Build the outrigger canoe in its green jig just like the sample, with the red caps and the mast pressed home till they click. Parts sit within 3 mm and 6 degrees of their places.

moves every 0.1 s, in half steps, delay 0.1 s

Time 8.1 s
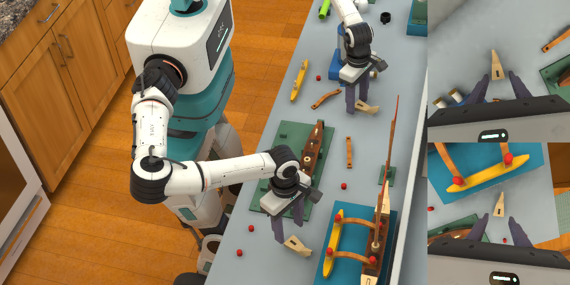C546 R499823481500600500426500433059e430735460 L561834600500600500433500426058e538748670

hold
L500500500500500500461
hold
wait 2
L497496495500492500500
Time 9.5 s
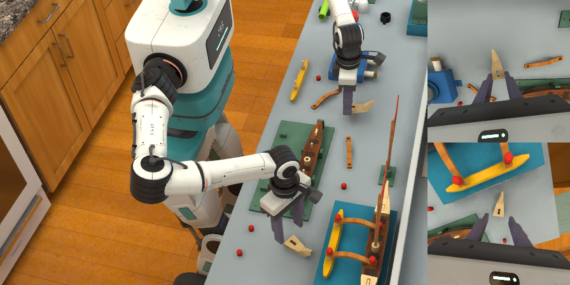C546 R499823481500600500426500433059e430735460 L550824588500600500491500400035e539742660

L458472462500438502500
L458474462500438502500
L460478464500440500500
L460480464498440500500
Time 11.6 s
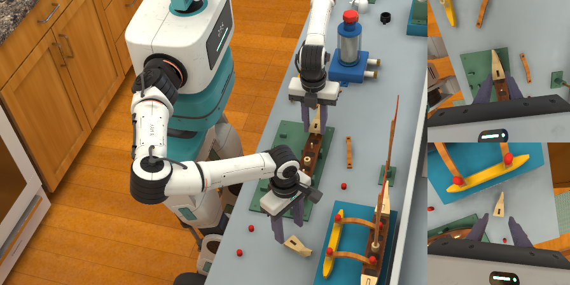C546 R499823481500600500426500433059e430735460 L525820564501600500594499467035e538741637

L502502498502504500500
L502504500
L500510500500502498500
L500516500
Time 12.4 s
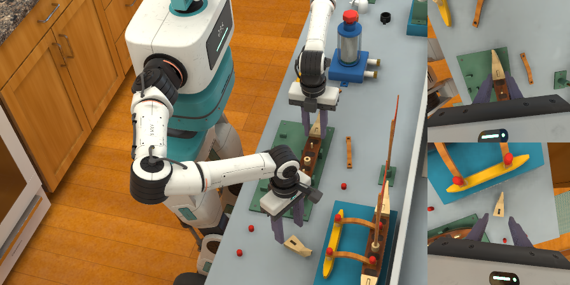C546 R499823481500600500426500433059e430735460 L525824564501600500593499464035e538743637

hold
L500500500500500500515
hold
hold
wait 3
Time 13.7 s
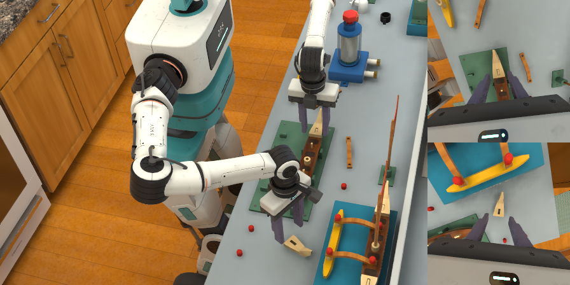C546 R499823481500600500426500433059e430735460 L525817565502600500593499464050e538739638

L490442565e506460566
L487464591e504474586
L489482604502498502500
L490494606
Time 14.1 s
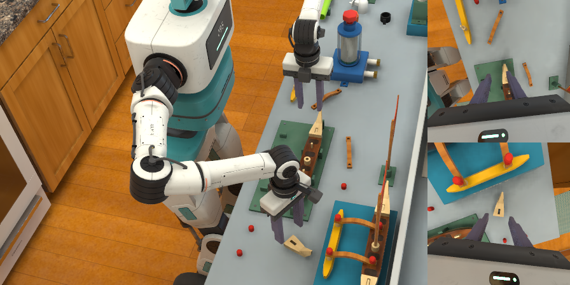C546 R499823481500600500426500433059e430735460 L523808584502600500594498465044e539733656

L492506608
L494514609
R500500500 L494516607502500502500
L494514607502498502500
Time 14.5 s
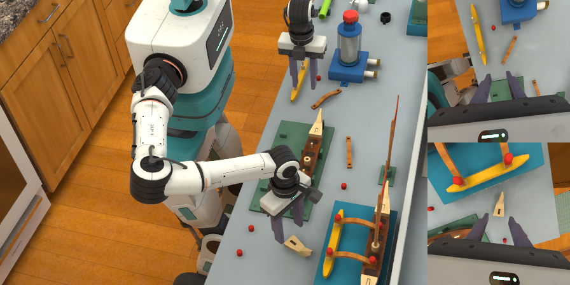C546 R499823481500600500426500433059e430735460 L521810607501600500594499465044e534735681

L494512607
L493512604e431508605
L494522588e435512585
L496532566e448518561
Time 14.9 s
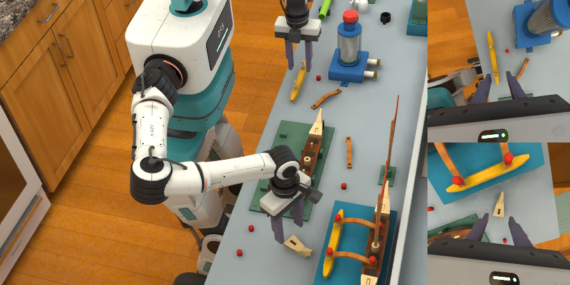C546 R499823481500600500426500433059e430735460 L520813629500600499594499466044e519738705

L499536536
L500534512
L500518500
L500504500
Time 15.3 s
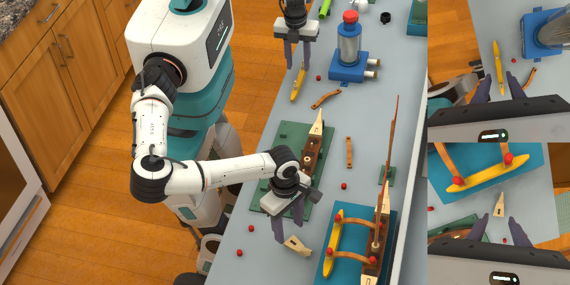C546 R499823481500600500426500433059e430734460 L520820634500600500594500466044e516741708

hold
hold
L500512498
L500528498
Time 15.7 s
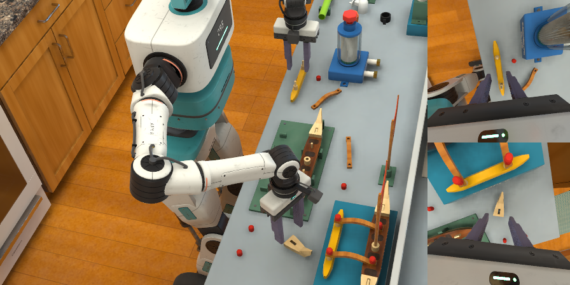C546 R499823481500600500426500433059e430734460 L520821634500600500594500466044e516742708

L500548500
L502560500
L500552498
L500534500498498500500
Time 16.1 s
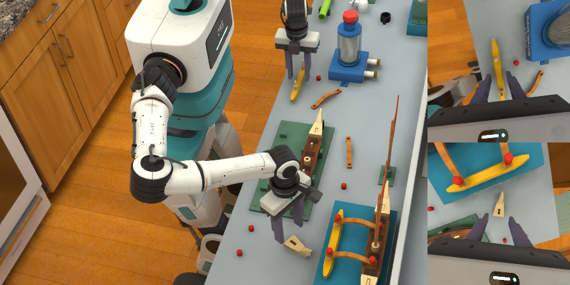C546 R499823481500600500426500433059e430734460 L520832634500600501594500466044e518746706

L500516500
hold
hold
L500500500500502500460
L500500500500502500460
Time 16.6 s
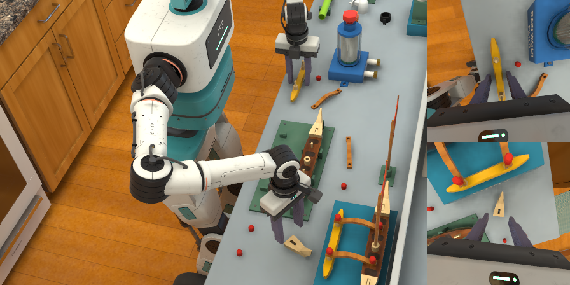C546 R499823481500600500426500433059e430734460 L520834634500600500594500467044e517747707

L500500500500500500460
hold
hold
L500498500500500500475
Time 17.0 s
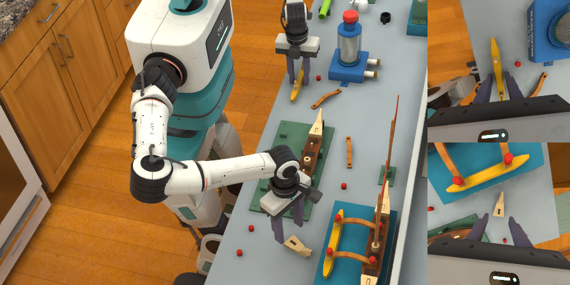C546 R499823481500600500426500433059e430734460 L520834634500600500594500466021e517747707

hold
L500500500
hold
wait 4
L500486500
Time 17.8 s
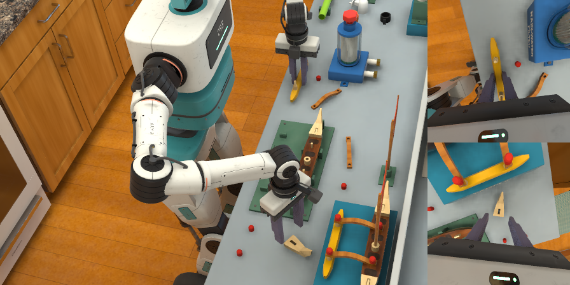C546 R499823481500600500426500433059e430734460 L520834634500600500594500466021e517747707

L498470498
L494456480e515480487
L488448457e537474464
L479462429
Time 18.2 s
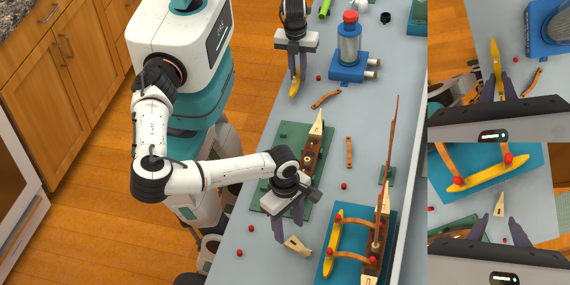C546 R499823481500600499426500433059e430735460 L518825629501600500594499466021e521743703

L472482409
L470494401
L468496398
L468494398e543500380
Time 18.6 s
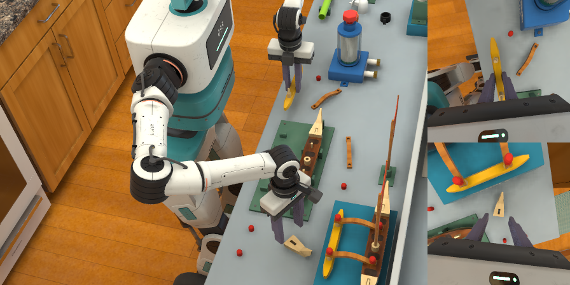C546 R499823481500600499426500433059e430735460 L512822608500600501594500466021e535743678

L468494400498498502500e529498381
L468494400
L468494398498500500500
L470494399
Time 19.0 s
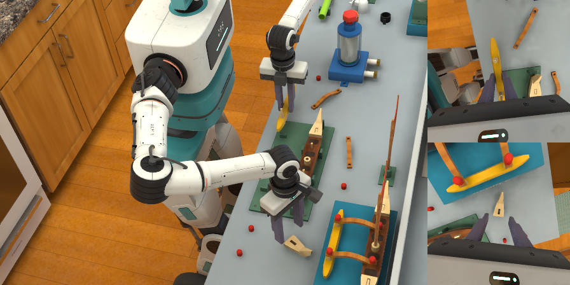C546 R499823481500600499426500433059e430735460 L505821586500600500594500467021e540743651

L470494401
L468492400
L470492401
L471496405
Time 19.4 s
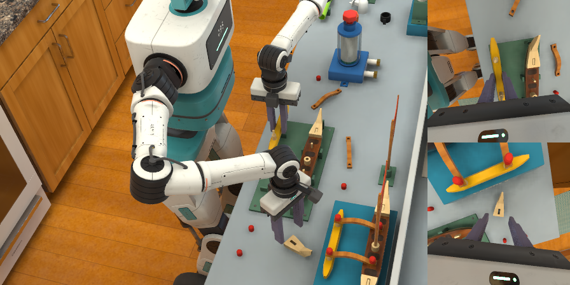C546 R499823481500600499426500433059e430735460 L498820564500600501594500467021e536744628

L474500414
L483514440
L492528466
L499532486
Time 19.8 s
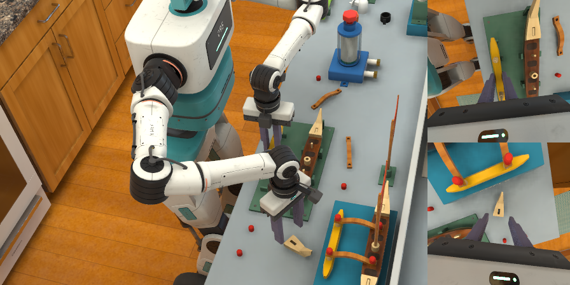C546 R499823481500600499426500433059e430735460 L493823550500600500594500467021e530747615

L500526498
L500516500
hold
hold
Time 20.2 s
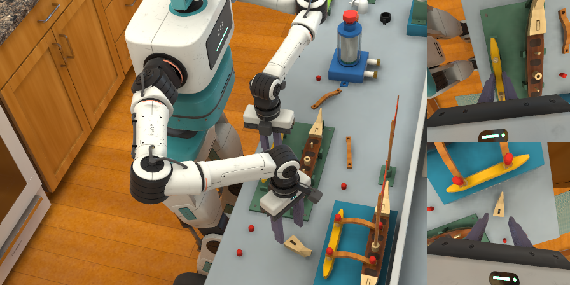C546 R499823481500600500426500433059e430735460 L493826549500600500594500467021e529749614

hold
L502502502
L502506500502498500500
L502510500
L500514500
L500516500
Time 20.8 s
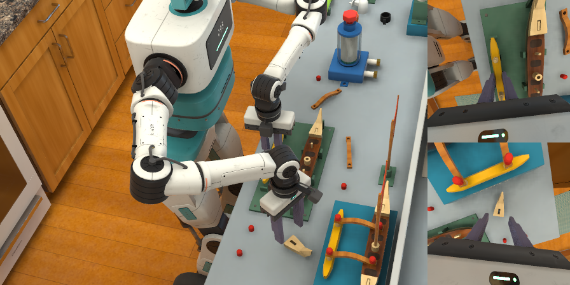C546 R499823481500600500426500433059e430735460 L493828549500600501595500468021e529750614

L498516500
L498514500
L500512500
hold
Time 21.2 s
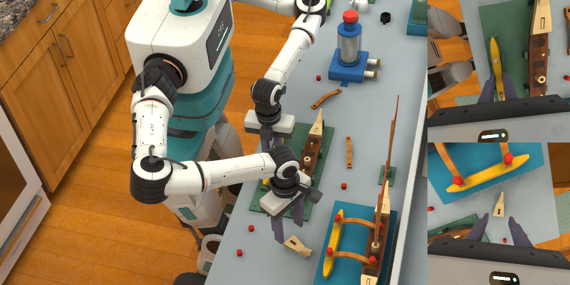C546 R499823481500600500426500433059e430735460 L493831549500600501595500468021e529751614

L500504500
hold
hold
L500500502500500500515
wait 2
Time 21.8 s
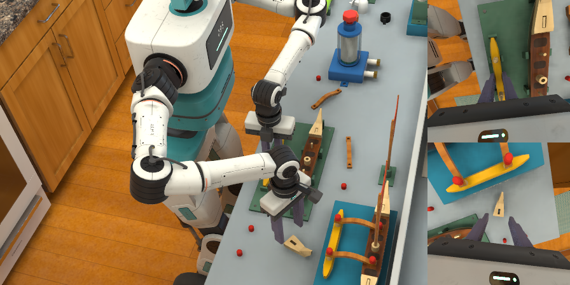C546 R499823481500600500426500433059e430735460 L493832549500600500595500467021e529752614

hold
L500500500
hold
hold
hold
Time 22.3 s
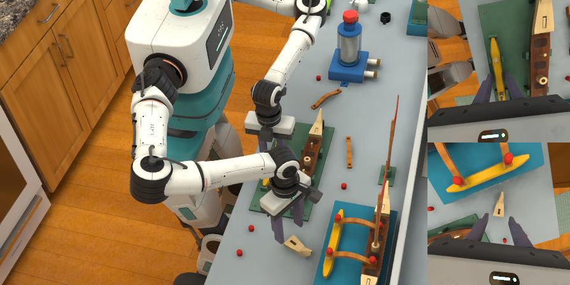C546 R499823481500600500426500433059e430735460 L493832549500600500595500468036e529752614

L500486500
L500470500
L500444500
L503422505500502500500
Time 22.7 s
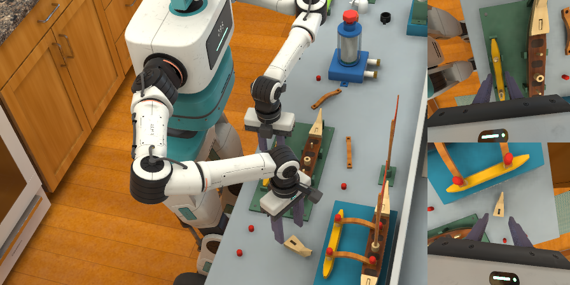C546 R499823481500600500426500433059e430735460 L493825549500600500595500468036e529748614

L518420524502506500500
L534430547502512500500
L549458566500518500500
L556488580500522502500
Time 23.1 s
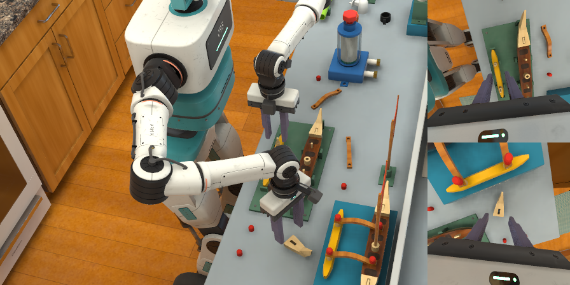C546 R499823481500600500426500433059e430735460 L500811559500600500591500459036e535740625

L561502585502524500500
L561506585502524500500
L561506585500524500500
L561506587500524500500
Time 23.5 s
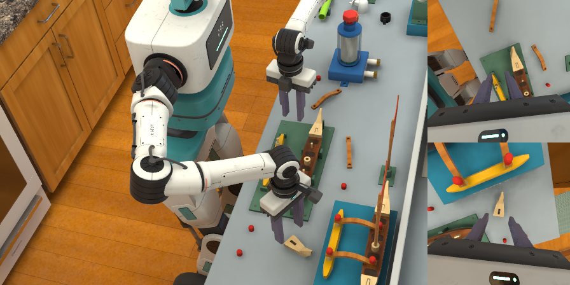C546 R499823481500600500426500433059e430735460 L514811577500600500582500443036e540741648

L559506586502524500500
L559506584502524500500
L562506583502524498500
L560508583500524498500e477498591
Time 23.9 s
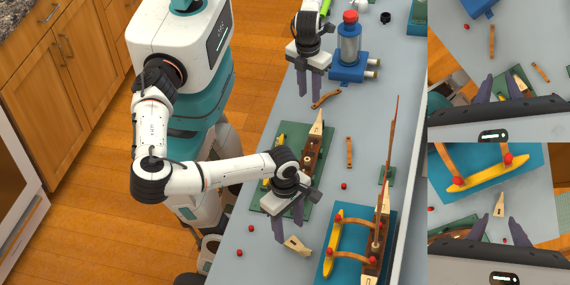C546 R499823481500600500426500433059e430735460 L528813596500600500570500429036e537742671

L555516577500522500500e473500576
L547530566502518500500
L531546542502512500500
L516556521500506500500
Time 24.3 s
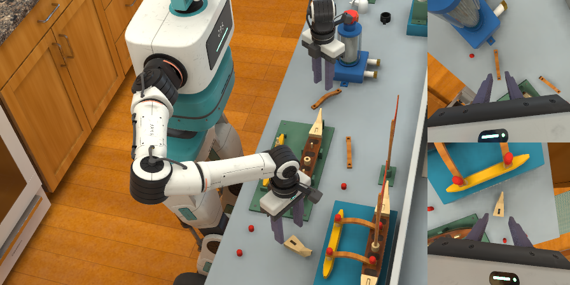C546 R499823481500600500426500433059e430735460 L538819610499600500560500420036e532744685

L507550507500502498500
L502534500
L500516500
L500504500
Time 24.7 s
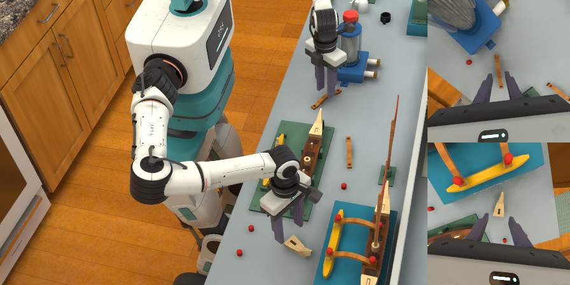C546 R499823481500600500426500433059e430735460 L538827611500600500559500419036e532748686

L500500500
hold
L500502500
L500512498
L500524498
L500528500
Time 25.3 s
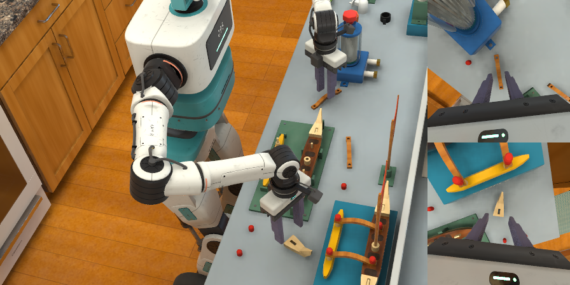C546 R499823481500600500426500433059e430735460 L538829611500600500559500419036e532749685

L500526500
L502516500
L500506500
hold
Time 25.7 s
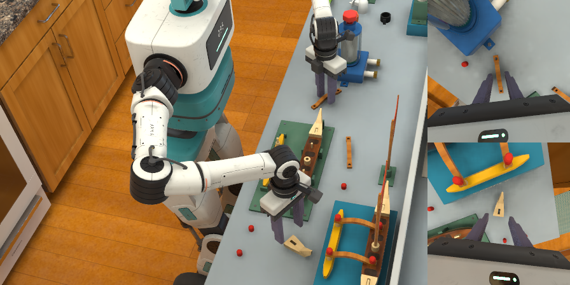C546 R499823481500600500426500433059e430735460 L539834611500600500559500419036e532751685

L500500500500500500464
hold
hold
hold
hold
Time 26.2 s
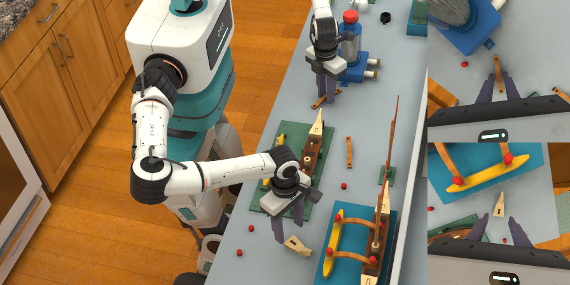C546 R499823481500600500426500433059e430735460 L539834611500600500559500419011e532751685

hold
hold
hold
L500500500500500500523
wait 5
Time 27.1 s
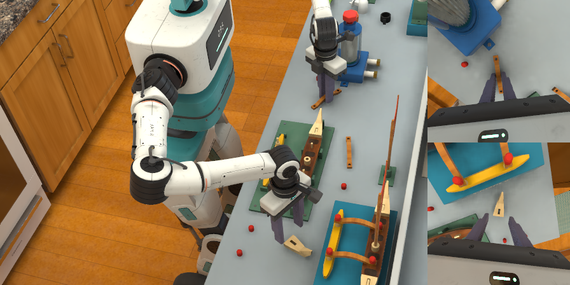C546 R499823481500600500426500433059e430735460 L539834611500600500559500419034e532751685

hold
hold
L500492500
L498480500
L498474500
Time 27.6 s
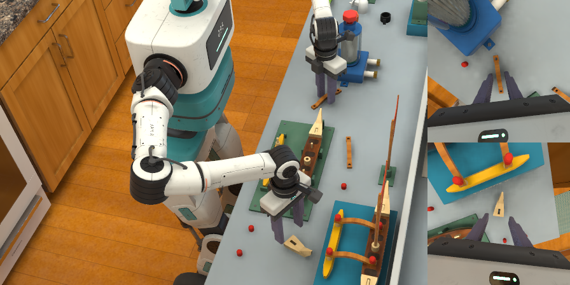C546 R499823481500600500426500433059e430735460 L539832611500600500559500419034e532750685

L500472502
L500478502
L500490500
hold
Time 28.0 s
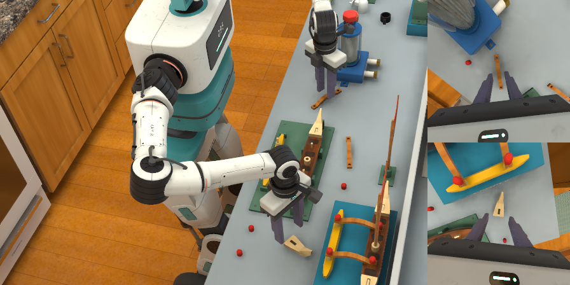C546 R499823481500600500426500433059e430735460 L538827611500600500559500419034e532748686

hold
L500500500
L500506500
L500518500
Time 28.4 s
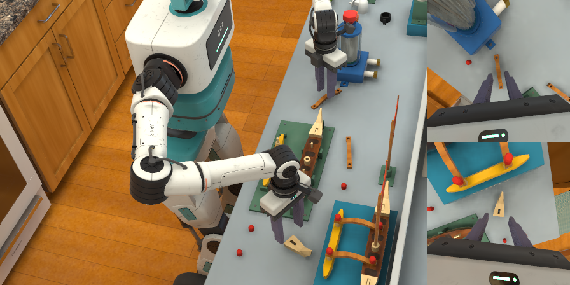C546 R499823481500600500426500433059e430735460 L538828611500600500559500419034e532748685

L502528500
L502530500
L500522498
L498510500
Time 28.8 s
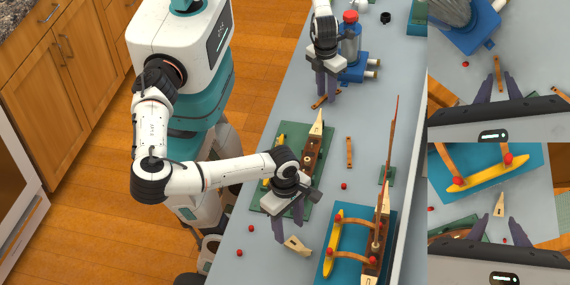C546 R499823481500600500426500433059e430735460 L539833611500600500559500419034e532751685

hold
hold
L500500500500500500466
hold
hold
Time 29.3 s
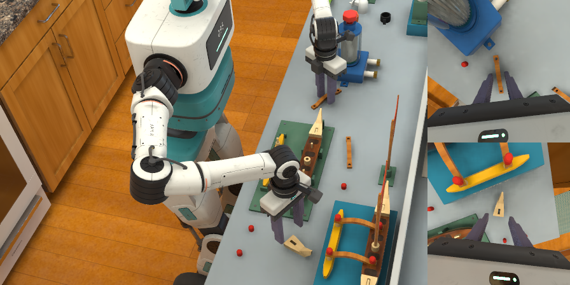C546 R499823481500600500426500433059e430735460 L539834611500600500559500419026e532751685

hold
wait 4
L500500500500500500523
hold
hold
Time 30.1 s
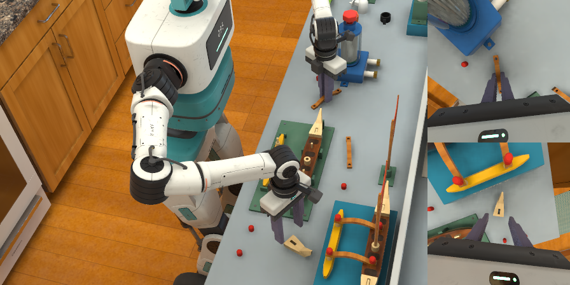C546 R499823481500600500426500433059e430735460 L539834611500600500559500419012e532751685

hold
hold
hold
L500494500
L500482500e502482500
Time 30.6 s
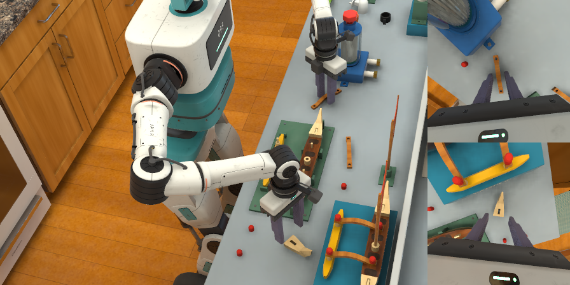C546 R499823481500600500426500433059e430735460 L539833611500600500559500419034e532751685

L500472500e502478500
L500470500e499486504
L498478502
L500490502
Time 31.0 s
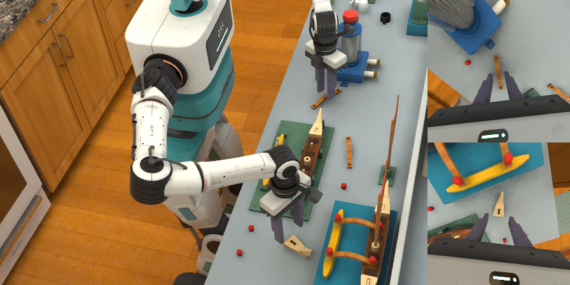C546 R499823481500600500426500433059e430735460 L538827611500600500559500419034e532747685

L500498500
hold
hold
L502514500
L502526498
